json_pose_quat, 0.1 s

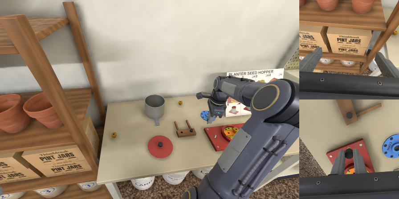R 360 -524 1008, 0 0 -100, 83 -55 0, 16. L 329 342 1137, 80 -17 -57, -23 -97 -4, 110. Base. Camera 49 -35 1548, 70 -31 -64, -41 -91 0
{"right": {"position": [0.360, -0.524, 1.008], "rotation": [0.000, -0.882, -0.472, -0.002], "gripper": 0.016}, "left": {"position": [0.329, 0.342, 1.137], "rotation": [0.036, 0.878, -0.115, 0.463], "gripper": 0.110}, "base": [0.000, 0.000, 0.000]}

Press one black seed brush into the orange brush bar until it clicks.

{"right": {"position": [0.335, -0.571, 1.009], "rotation": [0.000, -0.852, -0.523, -0.001], "gripper": 0.000}}
